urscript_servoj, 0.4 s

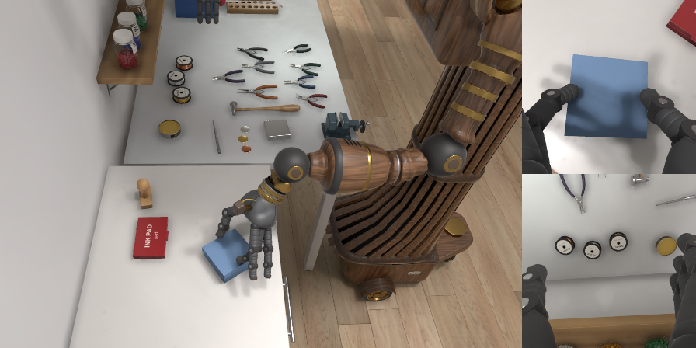R joints 54 0 61 0 -115 -90, 700 -235 1114, 0 0 -100, 0 100 0, 126, tips 0 -75 145, 23 74 147, 0 74 147, -23 74 147. L joints 13 22 82 1 -61 124, 642 480 924, 53 34 -78, 54 -84 0, 62, tips 0 41 145, 23 -100 132, 0 -38 147, -23 -103 129. Torso joints 907. Camera 668 1009 1782, -9 -65 -75, -100 7 7
servoj([0.9348, -0.0027, 1.0729, -0.0015, -2.0076, -1.5707]) # right
rq_move(0) # right
set_thumb([0.000, -0.075, 0.145]) # right
set_index([0.023, 0.074, 0.147]) # right
set_middle([0.000, 0.074, 0.147]) # right
set_ring([-0.023, 0.074, 0.147]) # right
servoj([0.2290, 0.3830, 1.4226, 0.0133, -1.0729, 2.1654]) # left
rq_move(129) # left
set_thumb([0.000, 0.041, 0.145]) # left
set_index([0.023, -0.100, 0.132]) # left
set_middle([0.000, -0.038, 0.147]) # left
set_ring([-0.023, -0.103, 0.129]) # left
set_torso([0.907])

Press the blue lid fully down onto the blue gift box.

servoj([0.9289, -0.0015, 1.0856, -0.0009, -2.0139, -1.5703]) # right
servoj([0.2258, 0.3832, 1.4275, 0.0140, -1.0739, 2.1656]) # left
set_index([0.023, -0.103, 0.129]) # left
